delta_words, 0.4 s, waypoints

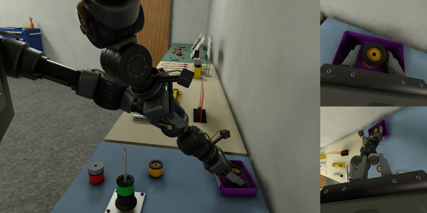R 56 231 509, 55 71 44, 2 52 -86, 26. L 277 499 642, 79 62 1, 1 0 -100, 62. Base. Camera 528, 1 37 93, 100 -4 0

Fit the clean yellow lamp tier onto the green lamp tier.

R right 0 close 26 L left 9 up 7 away 1 cw 1 B500500500
